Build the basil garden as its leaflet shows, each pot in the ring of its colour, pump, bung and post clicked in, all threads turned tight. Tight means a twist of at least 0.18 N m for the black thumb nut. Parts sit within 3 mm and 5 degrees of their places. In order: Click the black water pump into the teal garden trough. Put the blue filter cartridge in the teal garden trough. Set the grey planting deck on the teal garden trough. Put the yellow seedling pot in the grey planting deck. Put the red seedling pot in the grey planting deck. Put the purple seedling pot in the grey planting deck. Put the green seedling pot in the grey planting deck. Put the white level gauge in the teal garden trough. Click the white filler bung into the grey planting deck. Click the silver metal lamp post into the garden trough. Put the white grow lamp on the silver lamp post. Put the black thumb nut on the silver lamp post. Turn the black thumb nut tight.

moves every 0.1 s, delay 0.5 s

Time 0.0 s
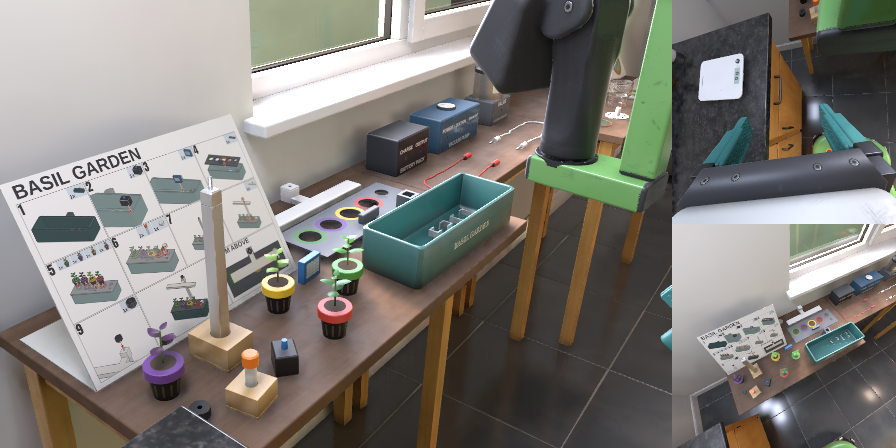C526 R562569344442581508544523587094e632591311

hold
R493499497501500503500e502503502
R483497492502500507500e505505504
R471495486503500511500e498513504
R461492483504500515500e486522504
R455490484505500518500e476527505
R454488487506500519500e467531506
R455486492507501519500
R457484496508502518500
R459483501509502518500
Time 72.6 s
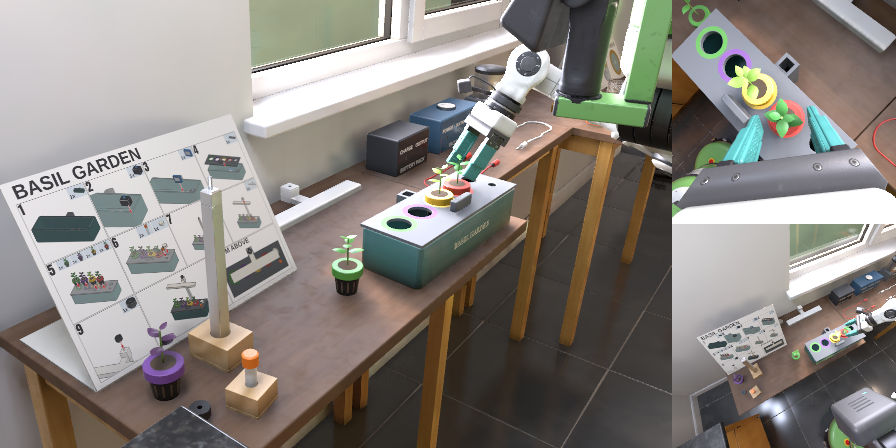C526 R566617551451586487474500596063e665599535

R459469477500505501500
R459469476500504501500
R461471474500504501500
R461473471500505501500
R462476467500505501500
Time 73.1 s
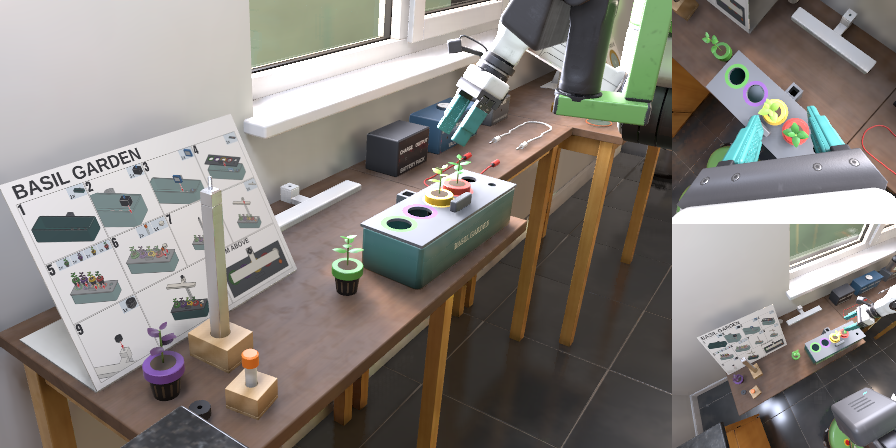C526 R555600545451586489478500598063e656589544

R464479463500504501500
R467482460500504501509
R468484458500505502500
R469487456500506502500
R471489454500506501500
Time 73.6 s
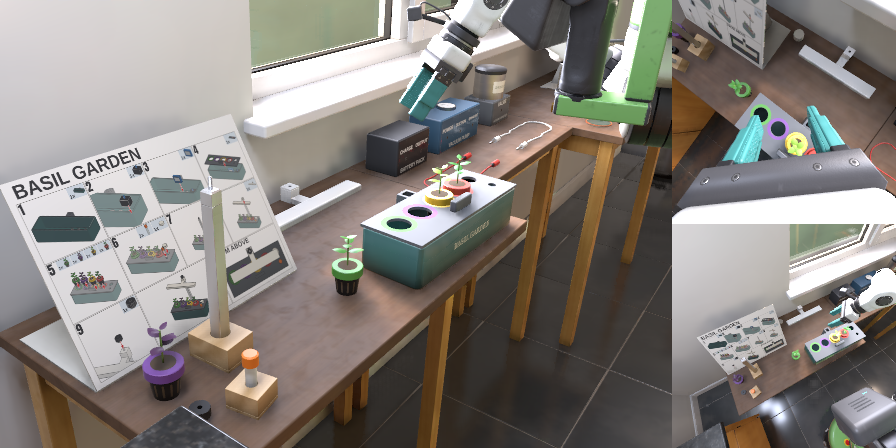C526 R532583529449586494488500599063e629568557

R473491453500506501500
R475493452500505501500e445475484
R476494451500505501500
R477496450500505501500
R478497450500505501500
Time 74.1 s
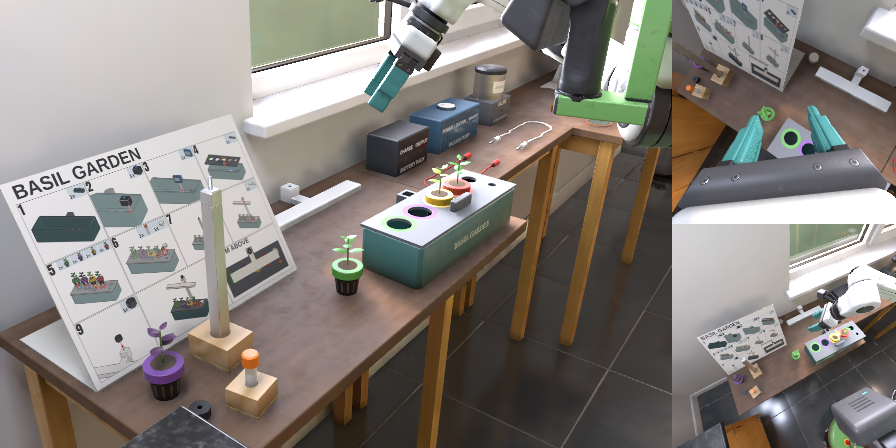C526 R515575507447585499497499600072e603551557

R479499449500505501500
R479501449500505501500
R479503449500505501500
R477505451500505501500
R477507451500506501500
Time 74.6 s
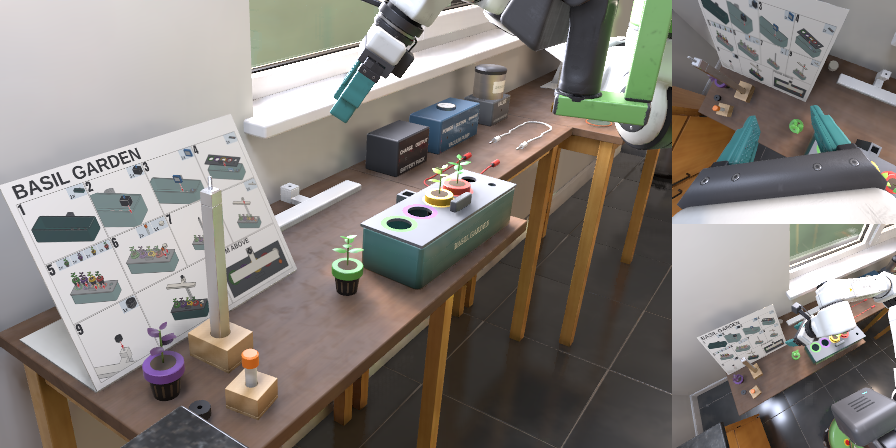C526 R503572484447584504506499600072e579540548

R476511453500506501500
R475516454500506501500e462507453
R475521457500506501500e466512455
R474527460500505501500
R474532466500504501500
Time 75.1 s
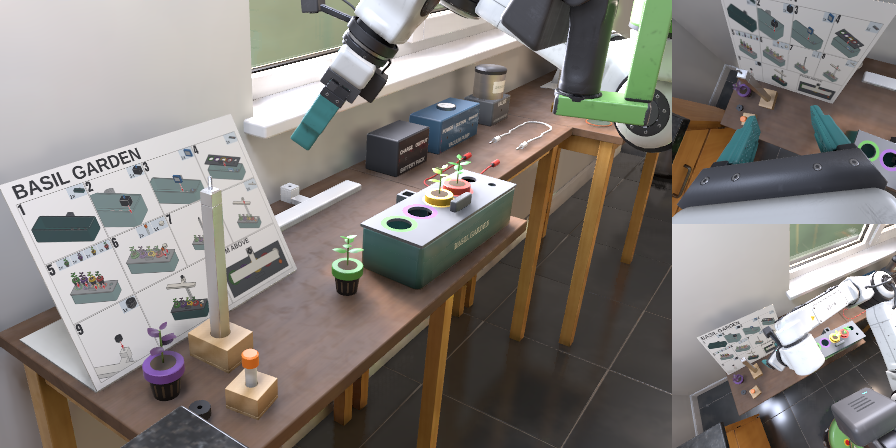C526 R491573457446584509516499599072e554530528

R474539473500504501500
R475544480500505501500
R476548487500505501500
R477549491499504501500
R477550492499504501500
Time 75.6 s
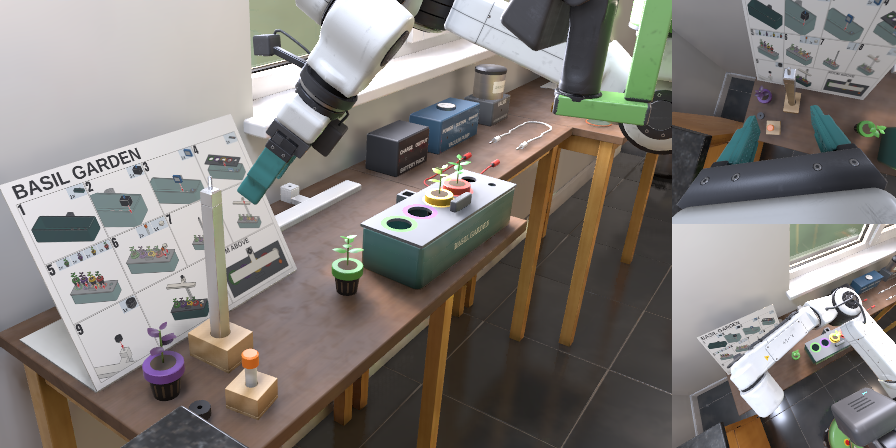C526 R478583434447583516527499596072e535533503

R478548493500504501500
R479545495500504501500
R482538498500503501500
R485530501
R490518503
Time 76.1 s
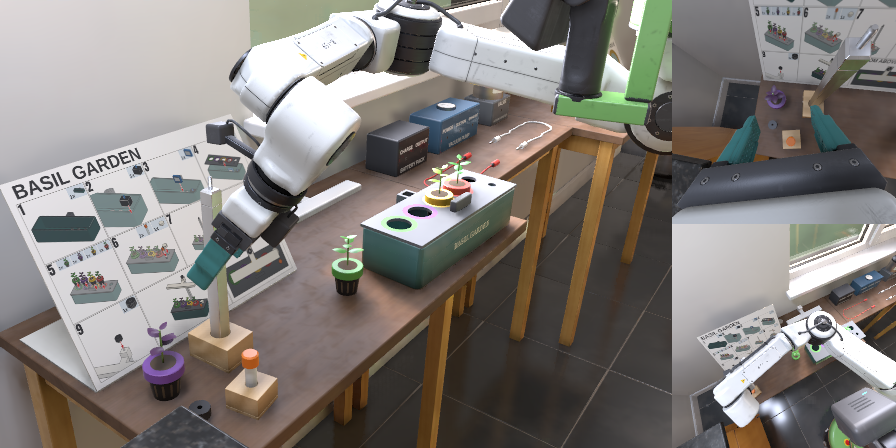C526 R465606423447583520535499594072e526547488

R495508503
R499501501
hold
hold
hold
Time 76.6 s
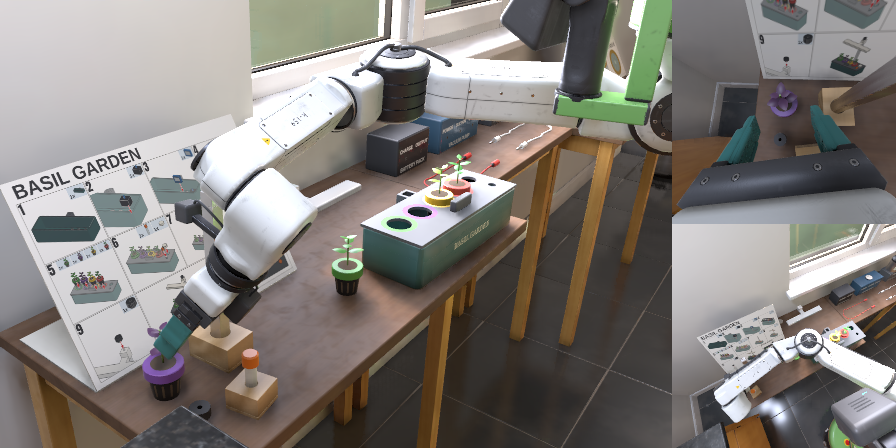C526 R455627420448582524541500591072e523561478

hold
R495506502
R491512504
R489516505
R490515504
R490515504
R490515505
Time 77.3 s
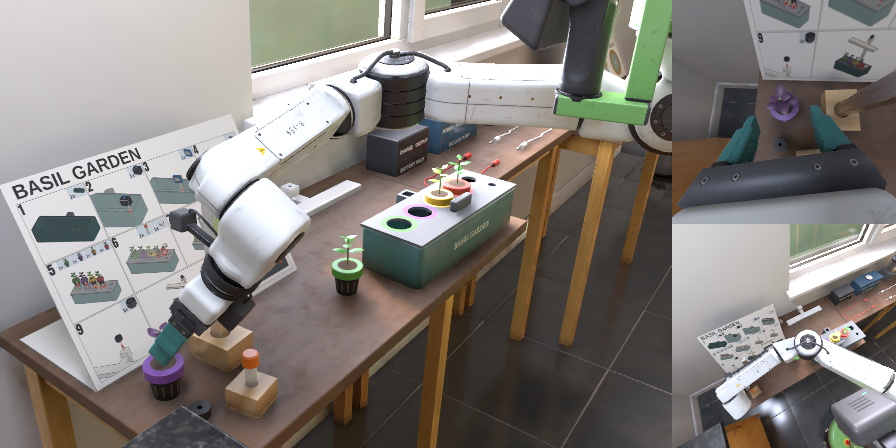C526 R453630421448582523541500591072e523562478

R491515505
R492512504
R495507502
hold
hold
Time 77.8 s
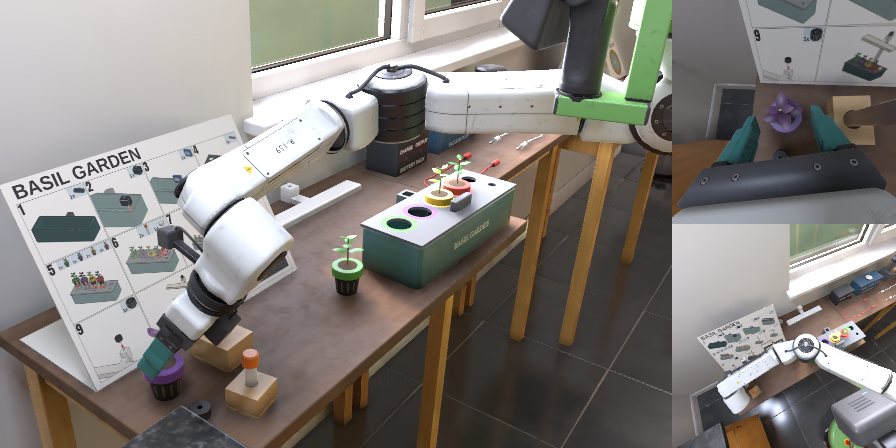C526 R447638423448582524541500591072e523568476

R500499500500500500469
hold
hold
hold
hold
